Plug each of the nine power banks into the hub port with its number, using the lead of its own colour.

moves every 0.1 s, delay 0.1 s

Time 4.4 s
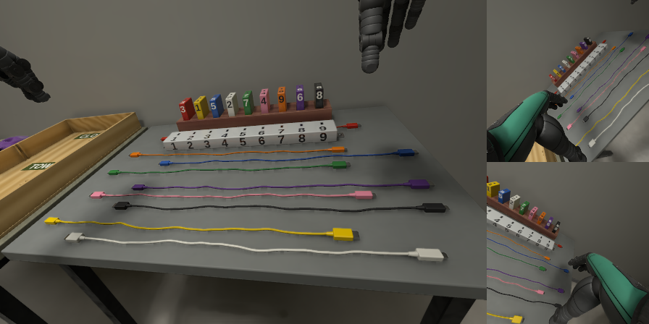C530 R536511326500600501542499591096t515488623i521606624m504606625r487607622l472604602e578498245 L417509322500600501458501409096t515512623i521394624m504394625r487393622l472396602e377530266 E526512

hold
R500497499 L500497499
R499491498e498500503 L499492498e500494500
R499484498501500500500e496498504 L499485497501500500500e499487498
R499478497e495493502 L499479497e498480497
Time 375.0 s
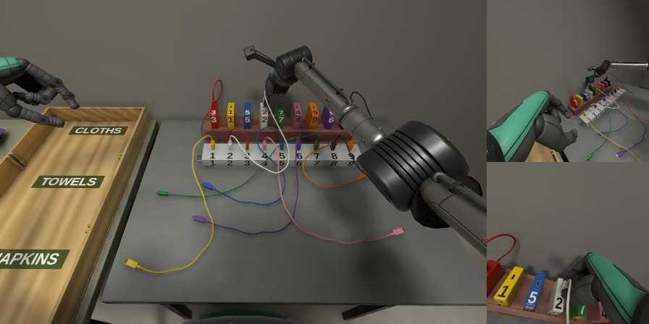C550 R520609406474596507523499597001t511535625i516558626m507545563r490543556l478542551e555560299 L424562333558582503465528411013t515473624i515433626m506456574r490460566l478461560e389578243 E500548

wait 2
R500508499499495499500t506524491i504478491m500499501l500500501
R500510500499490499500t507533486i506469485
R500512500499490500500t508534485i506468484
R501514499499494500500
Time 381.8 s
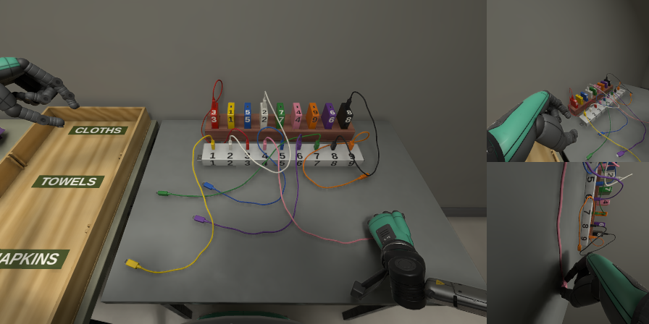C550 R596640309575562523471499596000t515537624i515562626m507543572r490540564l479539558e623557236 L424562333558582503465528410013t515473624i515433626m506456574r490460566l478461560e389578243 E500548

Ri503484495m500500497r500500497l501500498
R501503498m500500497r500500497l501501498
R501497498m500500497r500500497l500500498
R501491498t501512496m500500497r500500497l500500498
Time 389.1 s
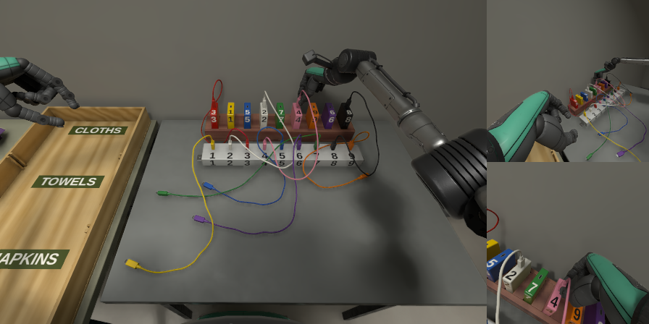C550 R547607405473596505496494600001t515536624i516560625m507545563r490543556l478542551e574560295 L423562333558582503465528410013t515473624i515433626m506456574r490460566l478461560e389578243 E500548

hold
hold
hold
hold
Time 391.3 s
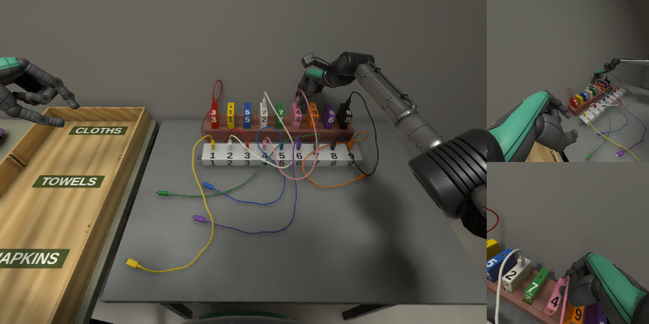C549 R547608406472596506497493600000t517537624i519560626m507545563r490543557l478542551e573561296 L424562334558582503465528411013t515473624i515433626m506456574r490460566l478461560e389578244 E500548

hold
R500510500
hold
R500510500t502526489i504475489
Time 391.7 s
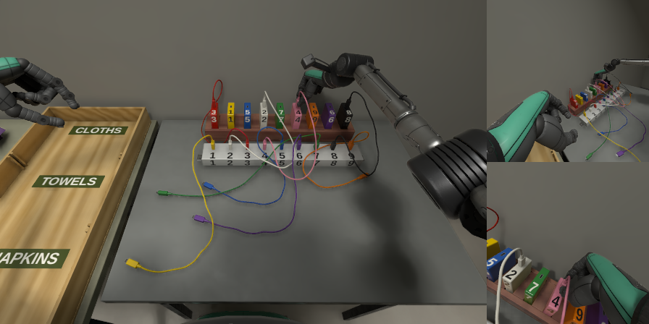C550 R547609406472596506497493600000t516537624i517559625m507545563r490543556l478542551e573561296 L424562334558582503465528411013t515473624i515433626m506456574r490460566l478461560e389578244 E500548

R500507500t501509497i501491497
R500504500t500499500i500501500
R500502500t500499500i501501500
R500498500t500498500i500501500
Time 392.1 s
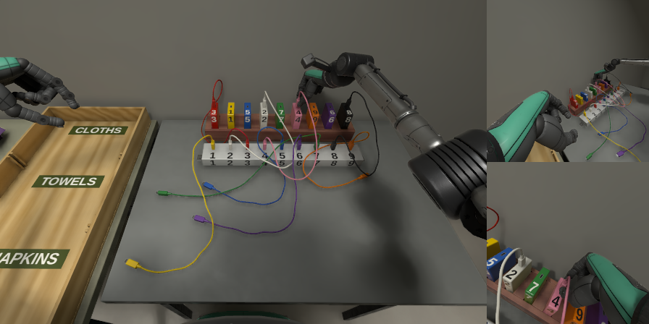C550 R547609405472596505496494600003t516535625i516561626m507545563r490543556l478542551e573561295 L424562333558582503465528411013t515473624i515433626m506456574r490460566l478461560e389578243 E500548

R502490500t500498500i500502500
R504480500t500494500i500505500m500500502r500499501l500499501
R507465499t499493500i499506500m500501504r500498504l501498503
R511454496500499500500i499503500m500498507r500499504l501498505e519487499
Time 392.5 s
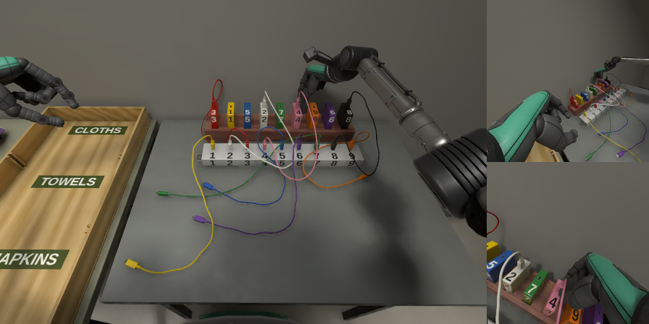C550 R548604405472596505496494600009t516531625i516565626m507545564r490542557l478541552e574560295 L424562333558582503465528410013t515473624i515433626m506456574r490460566l478461560e389578243 E500548

R512451487t499498500m499498508r500499503e529491493
R512456475500498502500m499498505r500499505
R511470460500497503500m500499503r500499505l500500502
R509480450501497503500m500500502
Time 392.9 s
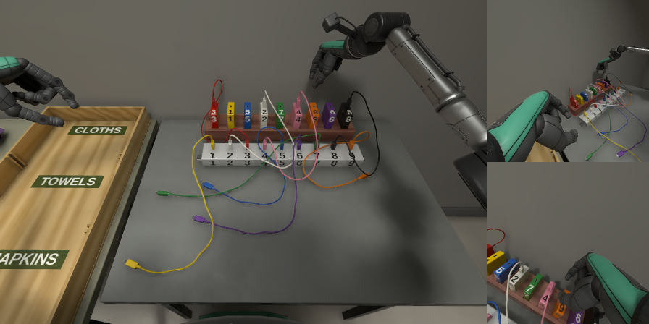C550 R553585398471596505495493600012t515527625i515567626m506543572r490540563l479539556e585558292 L424562333558582503465528410013t515473624i515433626m506456574r490460566l478461560e389578243 E500548

R508488444501496503500l500500502
R508490443501495505500l500500502
R512491444501495506500m500501501
R515491445502494506500
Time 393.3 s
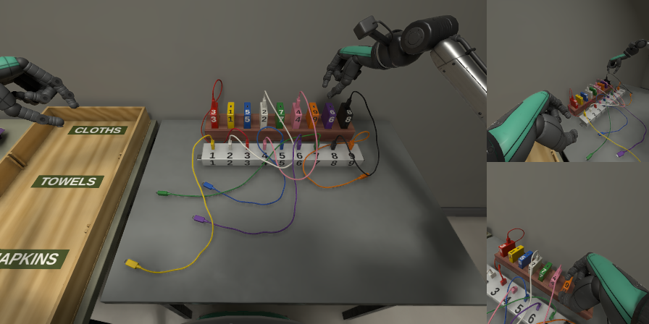C550 R556580376467594506490490599012t515527625i515567626m506543573r490540566l479539559e603563276 L423562333558582503465528411013t515473624i515433626m506456574r490460566l478461560e389578243 E500548

R519490447502492507500
R522489449502491508500e537476446
R522489457503492508500e531471451
R520490464503493507500e524466457
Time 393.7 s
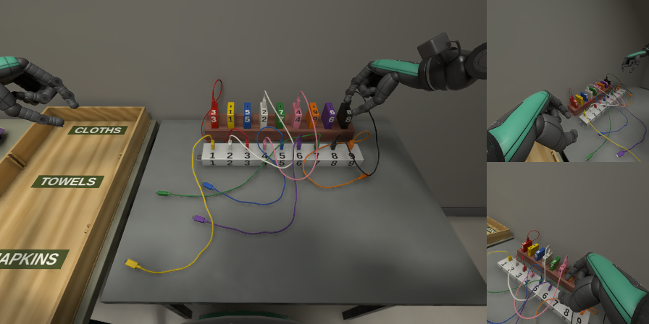C550 R563575354458590507481484597013t515527625i515567626m506544574r490540566l478539559e618559254 L423562333558582503465528410013t515473624i515433626m506456574r490460566l478461560e389578243 E500548

R519493469502494507500e519459463
R516493476502495506500e513463471
R511494481501495505500e505487480
R509494484501495504500e499514483
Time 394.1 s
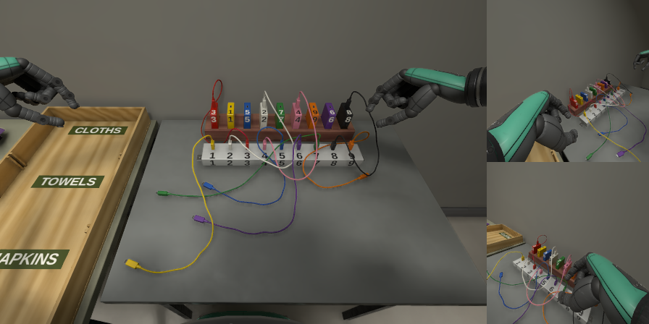C550 R569572343450586507475478594013t515527625i515567626m506544574r490540566l478539559e626543238 L423562333558582503465528411013t515473624i515433626m506456574r490460566l478461560e389578243 E500548

R510495484502496504500e495527483
R511496484502497503500e492532484
R511495483501496503500e491529486
R511495483501496503500
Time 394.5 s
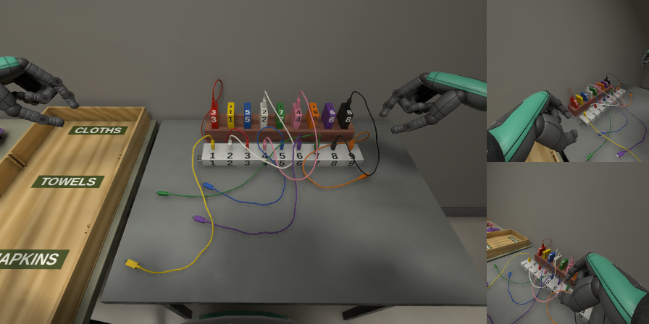C550 R573570335446584506472475592013t515527625i515567626m506544574r490540566l478539559e624552231 L423562333558582503465528411013t515473624i515433626m506456574r490460566l478461560e389578243 E500548

R510496486501497503500
R505498492
hold
hold
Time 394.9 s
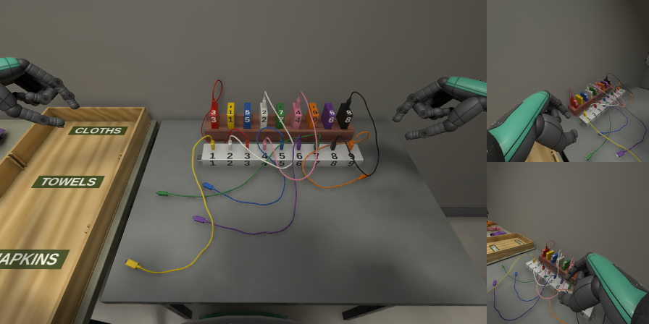C550 R576569331443582506469472591013t515527625i515567626m506544574r490540566l478539559e621560227 L423562333558582503465528410013t515473624i515433626m506456574r490460566l478461560e389578243 E500548

hold
hold
R500498500e498503502 L500498500
R500491500e493509504 L500491499e500493500
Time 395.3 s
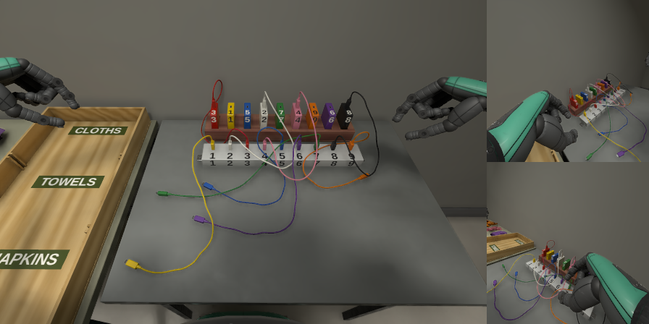C550 R576569331443582505469473591013t515527625i515567626m506544574r490540566l478539559e621560227 L424562333558582503465528410013t515473624i515433626m506456574r490460566l478461560e389578243 E500548

R500482500501500500500e488509507 L500483499e500484500
R500475500e487503508 L500476499e500477500
R500474499e488497509 L500473500e500475501
R500476499e489494508 L500476500e500476500
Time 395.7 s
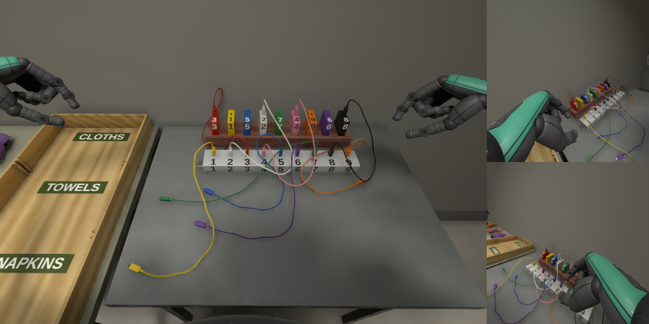C549 R576568333443582506469472591013t515527625i515567626m506544574r490540566l478539559e616570232 L424561335558582503465528411013t515473624i515433626m506456574r490460566l478461560e389578245 E500548

R500480500e490492506 L500480500e501478499
R500487501e490492504 L500487501e503482496
Re491498503
L500501500
